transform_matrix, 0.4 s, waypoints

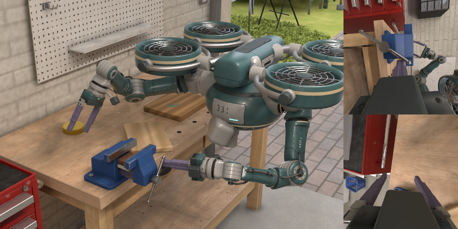R 421 -431 140, 43 -25 -87, -90 -6 -43, 80. L 371 -97 86, 20 -98 -9, 4 -9 100, 0. Camera 1519 713 891, -75 -51 -41, -56 83 0
right matrix: -0.053 -0.900 0.432 0.421 -0.966 -0.063 -0.251 -0.431 0.253 -0.431 -0.866 0.140; gripper: 0.080
left matrix: 0.979 0.036 0.198 0.371 0.201 -0.087 -0.976 -0.097 -0.018 0.996 -0.093 0.086; gripper: 0.000

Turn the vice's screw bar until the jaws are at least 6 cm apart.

right matrix: -0.050 -0.901 0.431 0.422 -0.966 -0.066 -0.249 -0.431 0.252 -0.429 -0.867 0.140
left matrix: 0.909 0.017 0.415 0.464 0.415 -0.080 -0.906 -0.097 0.018 0.997 -0.080 0.086
